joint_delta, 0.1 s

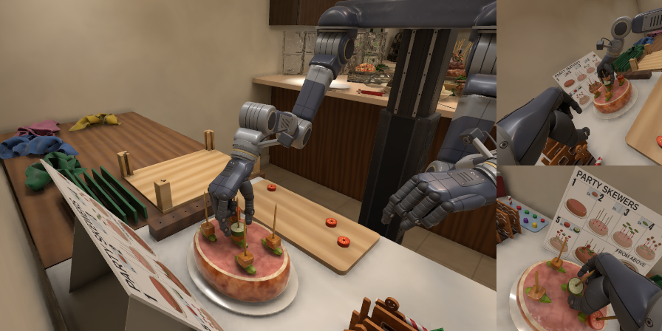R joints -4 41 -16 69 9 -70 24, 641 -47 116, 0 22 -97, 100 0 0, 26, tips 15 18 124, 15 76 126, 7 44 74, -10 40 66, -22 39 60. L joints 6 19 26 105 52 -92 -44, 495 210 193, 27 -40 -88, -78 44 -44, 18, tips 15 -23 125, 16 -70 126, 6 -44 74, -10 -40 66, -22 -39 59. Torso joints 619. Base. Camera 965 328 489, -62 -66 -43, -73 68 1

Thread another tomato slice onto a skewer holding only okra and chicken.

R500504501505501491500501t500500500m500500500r500500500l500500500 L500500500500500500500501t500499500i500500500m500500500r500500500l500500500 B500500500
